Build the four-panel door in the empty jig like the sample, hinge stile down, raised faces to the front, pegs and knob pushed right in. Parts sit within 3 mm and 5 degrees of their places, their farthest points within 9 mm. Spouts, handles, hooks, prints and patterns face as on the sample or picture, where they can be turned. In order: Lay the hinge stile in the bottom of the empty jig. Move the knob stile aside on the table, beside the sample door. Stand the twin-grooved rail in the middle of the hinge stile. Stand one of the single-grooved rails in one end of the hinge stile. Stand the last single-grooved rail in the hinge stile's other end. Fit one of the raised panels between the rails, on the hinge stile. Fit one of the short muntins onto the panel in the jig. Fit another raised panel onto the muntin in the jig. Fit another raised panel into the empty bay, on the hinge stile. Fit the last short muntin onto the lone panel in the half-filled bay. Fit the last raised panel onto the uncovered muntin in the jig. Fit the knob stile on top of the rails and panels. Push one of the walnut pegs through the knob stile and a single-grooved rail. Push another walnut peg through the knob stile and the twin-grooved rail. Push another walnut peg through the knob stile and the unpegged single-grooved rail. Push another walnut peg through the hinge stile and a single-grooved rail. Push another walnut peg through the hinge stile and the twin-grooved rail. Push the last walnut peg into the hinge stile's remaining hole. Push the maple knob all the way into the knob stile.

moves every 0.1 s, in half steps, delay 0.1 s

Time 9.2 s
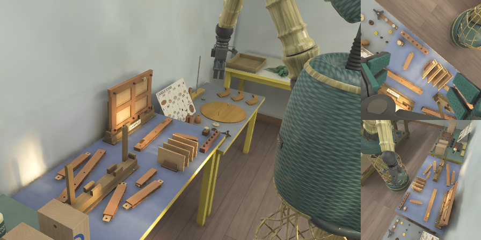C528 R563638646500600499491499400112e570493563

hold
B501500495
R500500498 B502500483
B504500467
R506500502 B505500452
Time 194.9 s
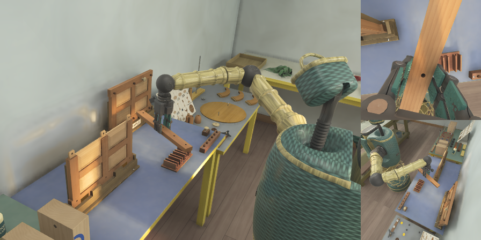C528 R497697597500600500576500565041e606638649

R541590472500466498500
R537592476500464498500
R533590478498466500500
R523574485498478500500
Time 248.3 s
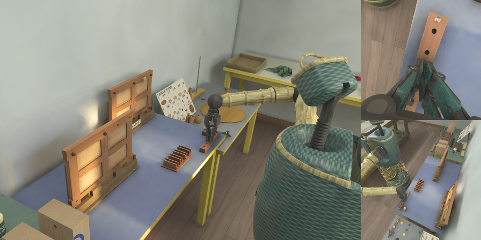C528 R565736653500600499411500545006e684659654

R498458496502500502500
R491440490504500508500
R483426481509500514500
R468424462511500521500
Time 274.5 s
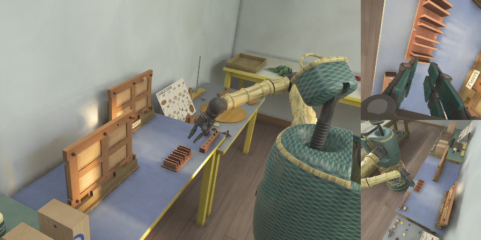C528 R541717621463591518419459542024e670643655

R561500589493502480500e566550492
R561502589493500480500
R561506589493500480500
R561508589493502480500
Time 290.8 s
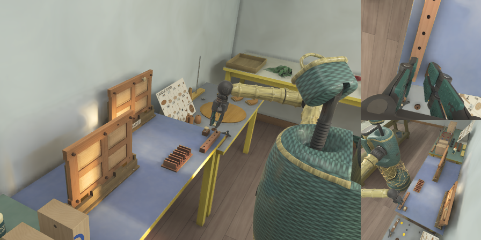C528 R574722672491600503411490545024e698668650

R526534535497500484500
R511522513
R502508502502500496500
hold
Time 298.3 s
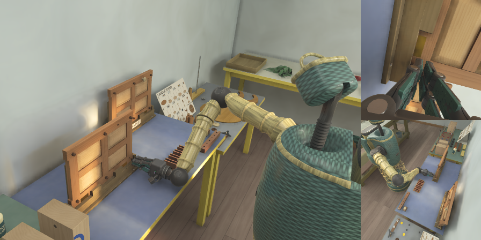C528 R468731574411500545500400500006e570663634

hold
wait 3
R502500502
hold
R500500500
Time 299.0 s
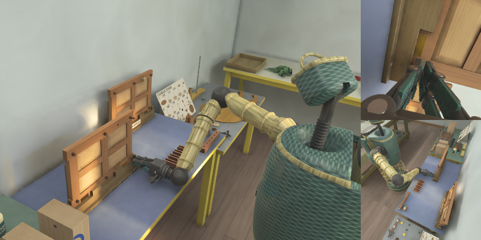C528 R469731575411501545499400500006e570663634

hold
hold
R494500502
R488500505
R484500507
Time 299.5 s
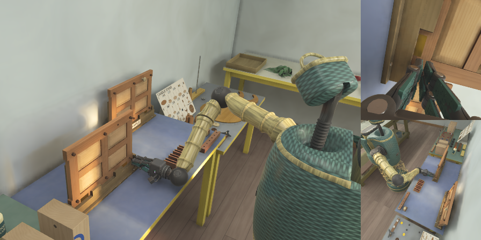C528 R468731575411501546499400500006e570663634

R480498509
R481498511
R481500511
R484500509
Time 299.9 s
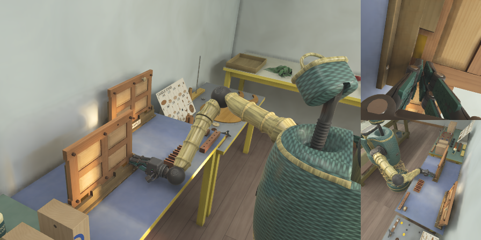C528 R464731577411501545499400500006e570663634

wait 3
R494498502
R492498504
R486500507
R480500509
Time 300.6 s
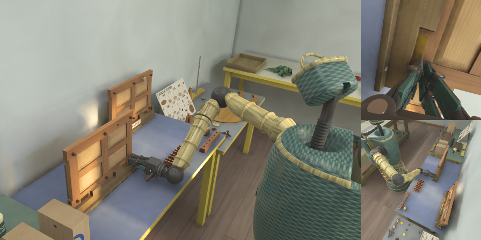C528 R463731577411501545499400500006e569663634

R484500509
R484500509
hold
hold
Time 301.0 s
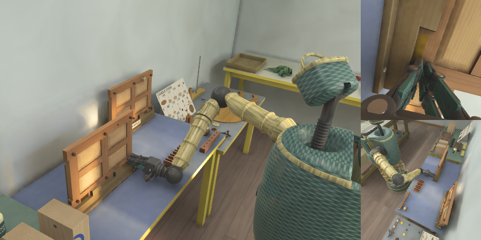C528 R462731578411501545499400500006e569663634

R492500504
R500500502500500500518
R500500500
R500498500
hold
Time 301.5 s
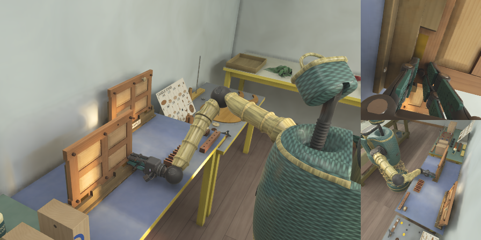C528 R462731578411501545500400500024e569663634

hold
hold
R506500496
R514498493
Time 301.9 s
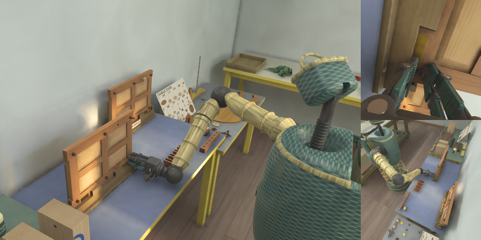C528 R462731578411501545499400500024e569663634

R531494488498500496500
R551488489495500490500
R570478506491500482500
R584472528487500477500
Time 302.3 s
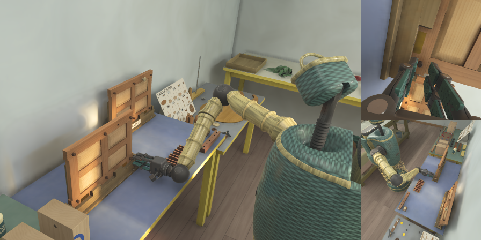C528 R471730576411506545494400503024e572661636

R585470548487500475500
R581474560487500473520e625450555
R576476568484500471500e637454551
R574478574484502471500
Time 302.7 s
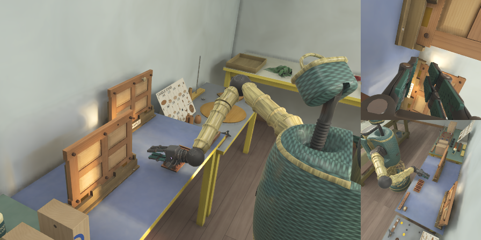C528 R489724587414528543475404513030e595650647

R572480576487502473500
R570484578487500473500
R568484580484500471500
R568484580484500471500e641484510
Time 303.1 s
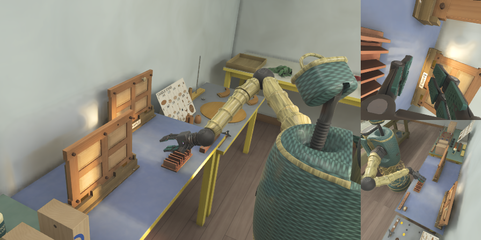C528 R505720604422550539456413522044e625641655

R566486581486500471500
R565488583486502471500
R565488583487502473500
R563490583487500473500
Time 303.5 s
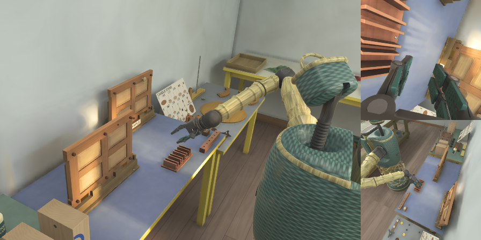C528 R519717622435569533439427531044e655639656

R563492585484500471500e588524493
R563492587484502471500
R563494587486502471500
R561496587488500471500
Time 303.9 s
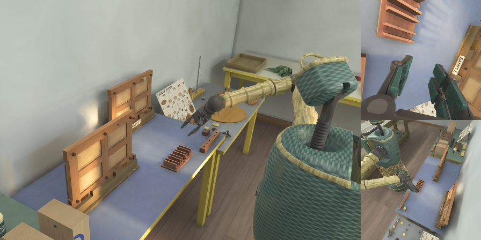C528 R533715640450583524426445538044e675644655

R561500587488500469500
R561500589486502469500
R561504589486502471500
R561508589488502471500
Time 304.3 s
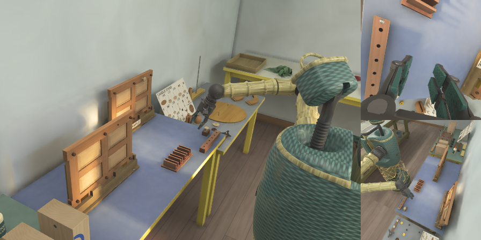C528 R546715659469594514416466543044e683649653

R561516589488502469500
R557522585488500469500
R548532572489500473500
R539540556491502476500
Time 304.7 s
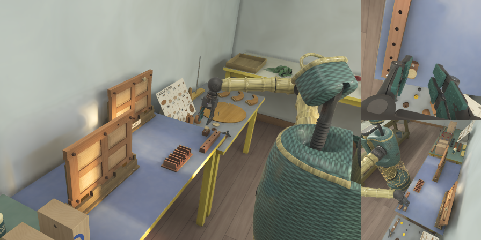C528 R559719677489599504411488545044e683649653

R524534535495502482500
R509522514499500488500
R502508504
R500502498
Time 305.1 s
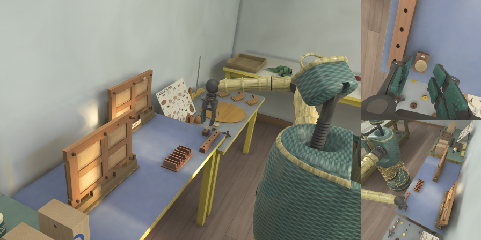C528 R563726684500600500411500545044e678646654

R500498496500500500500
hold
hold
R500506500
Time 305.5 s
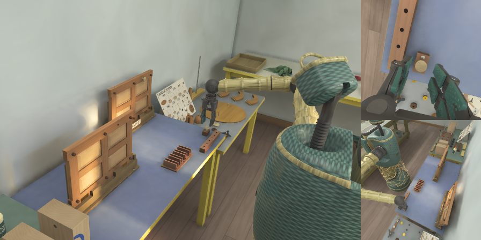C528 R563726684500600500411500545044e677646654

R500512500
R500522500
R500528498
R500528498
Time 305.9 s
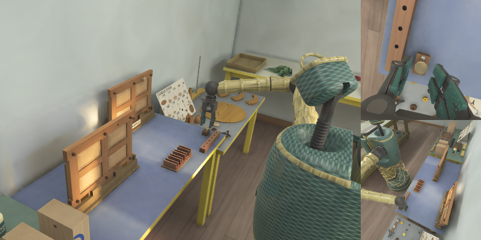C528 R563730684500600500411500545044e677646654

R500524498
R500514498
R500506498
R498502498
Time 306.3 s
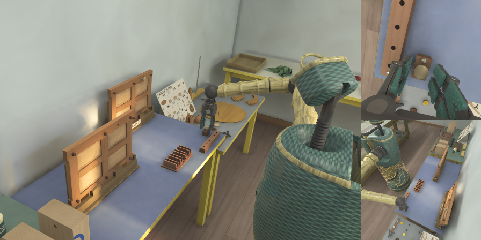C528 R563735684500600500411500545044e676647655

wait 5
R500498498
hold
R500498498
hold
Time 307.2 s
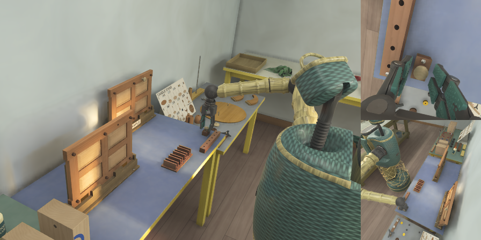C528 R563735684500600500411500545044e676647655

hold
R500498498500500500468
hold
hold
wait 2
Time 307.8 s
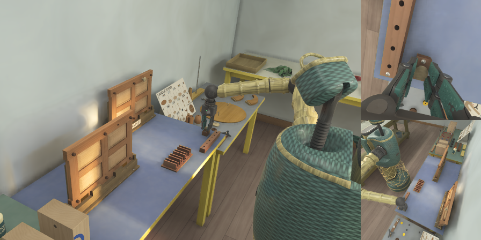C528 R563735684500600500411500545025e676647655

hold
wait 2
R500494498
R500486498
R500472498
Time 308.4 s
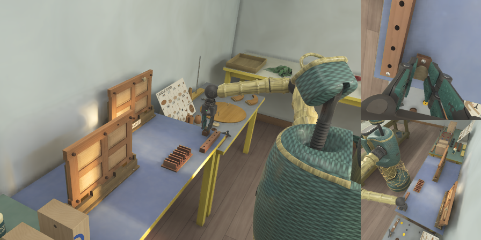C528 R563734683500600500411500545024e676647655

R498458498
R493442490504500504500e516506497
R489432479507500510500e530512494
R478430457509500516500
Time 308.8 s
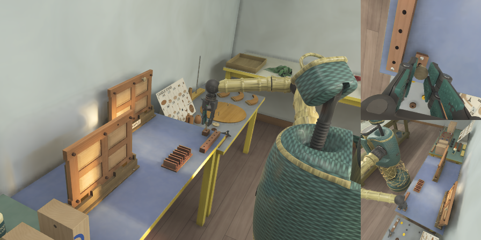C528 R562724682497600502411497545024e678647654

R465432438511500521500
R456442424511500523500
R453450416511500523500
R451458414511500523500
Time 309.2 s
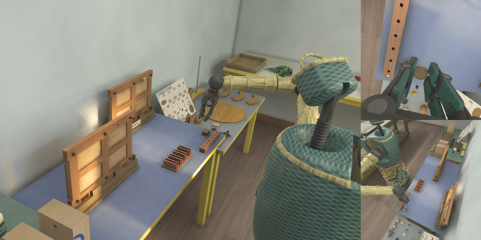C528 R554711669482598510413479545024e684648653

R449460415511500523500
R449464415511500523500
R449468415511500523500
R449470413511498523500
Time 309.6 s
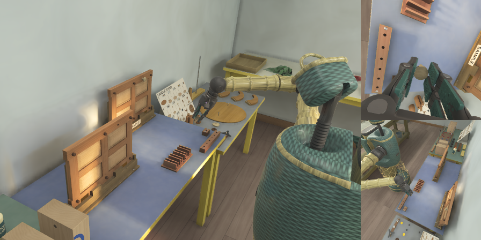C528 R544702650465592519418460542024e683645653

R447470411511498523500
R447470413511500525500
R445472413511500525500
R445474413511498523500e444456499
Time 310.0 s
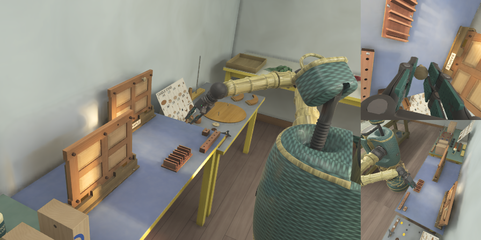C528 R532696631450582527427443538024e676637652

R445476413511498523500
R443476413511500523500
R443476413511500523500
R441476413511498523500e405456489
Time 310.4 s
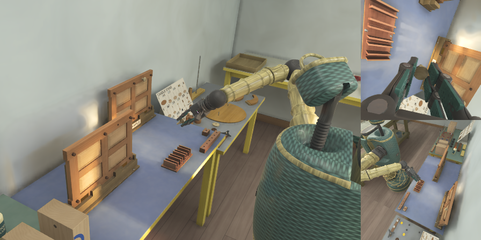C528 R521690612437570534438428532024e661625651

R443478415511498523500e397464486
R441478417511500523500
R441478415513500525500
R439478413513498525500
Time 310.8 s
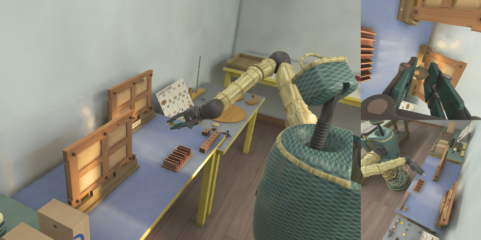C528 R508685594426554539452416525024e639615648

R439480415513498523500e376478463
R438480419511500523500
R436480419511500523500
R434480419513500523500
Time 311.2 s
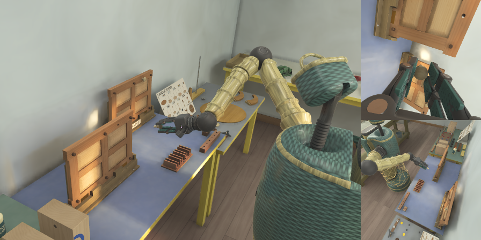C528 R495681575417536543468407517024e611609639

R432482422513500523500
R428482426513500523500e386502436
R424482432513498523500
R417484444513498525500
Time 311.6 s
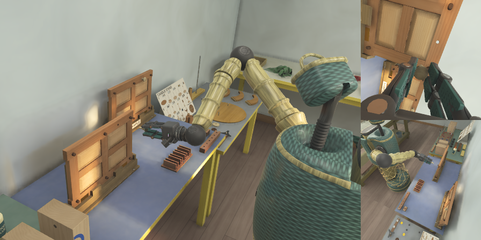C528 R479677559413518546484402508024e585607624

R416488460511500523500
R429492486509500516500
R450496507504498508500
R473496511502498504500
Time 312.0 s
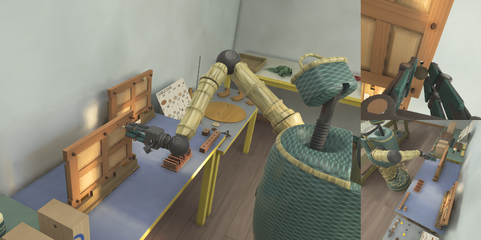C528 R462675552411502546498400500024e567609612

R488500509
hold
R500500502
hold
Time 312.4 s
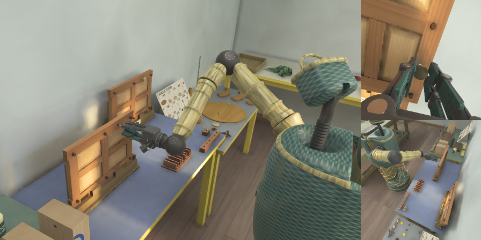C528 R460675553411500546499400500024e566610612

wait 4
R500500500
hold
hold
R494500502
R488500507
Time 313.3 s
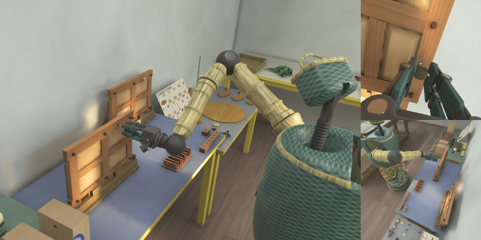C528 R460675554411500546499400500024e567610612

R484500509
R480500509
R479500511
R477500513
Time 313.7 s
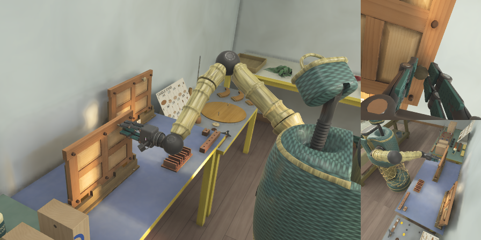C528 R457675555411500546499400500024e566610612

R479500511
hold
hold
hold
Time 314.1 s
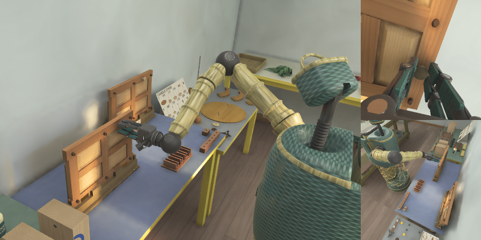C528 R455675556411501546499400500024e566611612

R488500507
R484500507
R481500511
R477500511
R477500511
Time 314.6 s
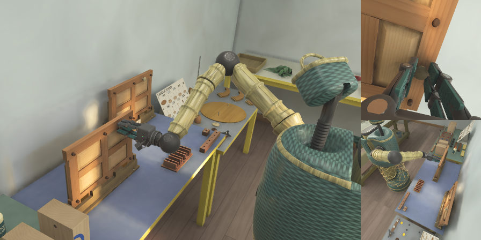C528 R454675557411501546499400500024e566611612

R479500511
R479500511
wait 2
R484500509
R490500505
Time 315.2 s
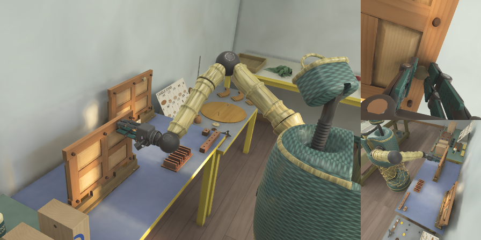C528 R454675557411501546499400500024e566611612

R496500502
R502500500500500500519
R502500498
hold
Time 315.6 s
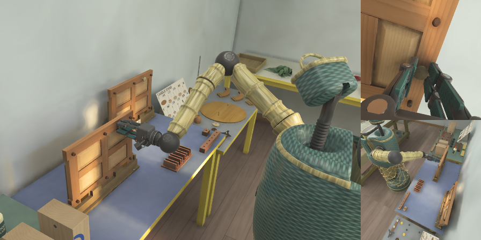C528 R454675557411500546499400500029e566611612

hold
hold
hold
R506498498
R512498493500500500537
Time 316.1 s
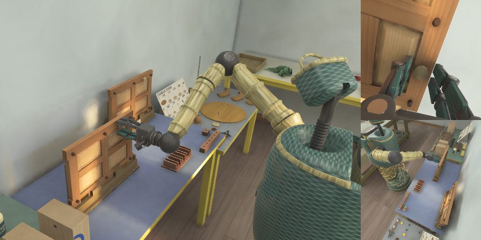C528 R454675557411501546499400500043e566611612

R523498487
R537494478
R556480469
R570468462
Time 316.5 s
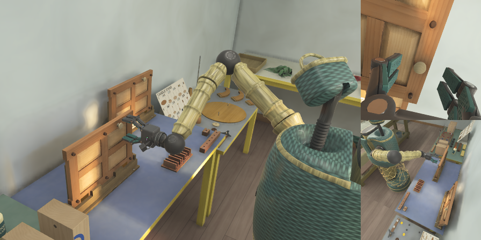C528 R461674553411501546499400500080e567609612

R570464464
R558468469
R537480480
R519490489
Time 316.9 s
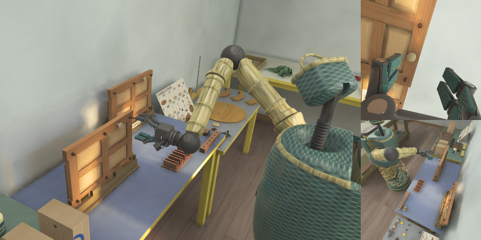C528 R475667546411501546499400500081e571603611

R508494496
hold
hold
hold
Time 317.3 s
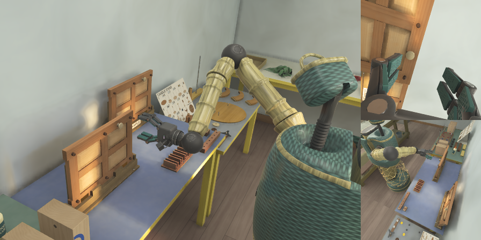C528 R476666545411501546499400500081e572602611

hold
hold
hold
hold
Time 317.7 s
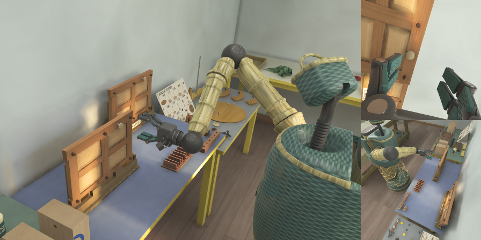C528 R476666545411501546499400500081e572602611

hold
hold
hold
hold
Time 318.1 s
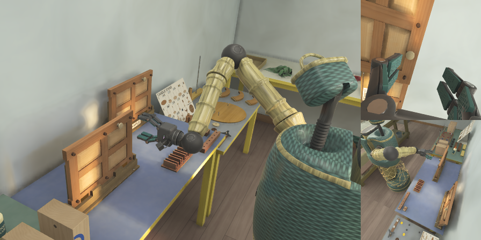C528 R476666545411501546499400500081e572602611

done
